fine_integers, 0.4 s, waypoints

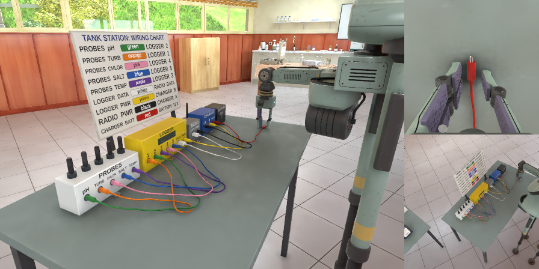R 533 -454 22, 0 0 -100, -100 6 0, 30. Base. Camera 199 833 436, 44 -83 -34, -88 -47 0
53254,-45379,2150,21574,-22799,-32,2966,0,0,0

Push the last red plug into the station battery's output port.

53255,-45379,1850,21712,-22686,20,0,28,-45,2
